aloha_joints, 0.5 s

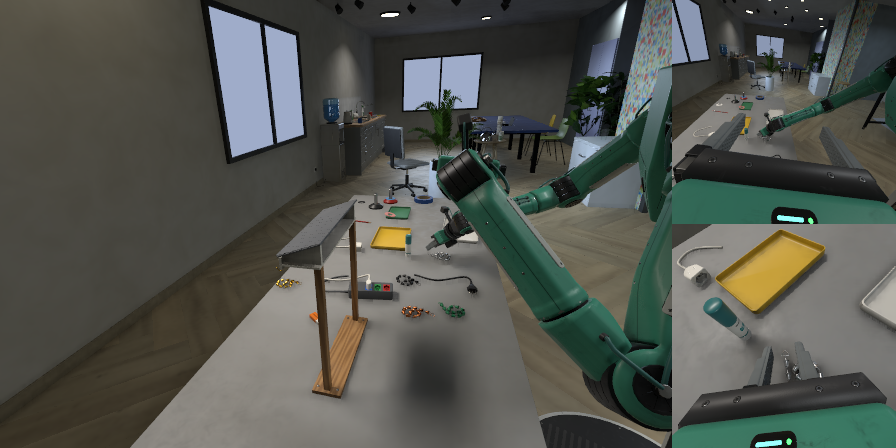R joints 37 27 -62 76 0 -62 -102, 713 -236 828, 66 -24 -71, -34 -94 1, 32. L joints 8 38 14 126 -66 73 -45, 458 236 1270, 25 -96 -10, -97 -24 -7, 110. Torso joints 794. Base. Camera 231 1026 1433, 57 -74 -35, -80 -60 -5
[0.139, 0.662, 0.248, 2.200, -1.159, 1.268, -0.787, 1.00, 0.639, 0.469, -1.075, 1.326, 0.006, -1.078, -1.786, 0.29, 0.794, 0.000, 0.000, 0.000]

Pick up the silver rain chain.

[0.138, 0.662, 0.248, 2.201, -1.159, 1.268, -0.786, 1.00, 0.637, 0.430, -1.087, 1.211, -0.019, -0.990, -1.772, 0.21, 0.794, 0.000, 0.000, 0.000]
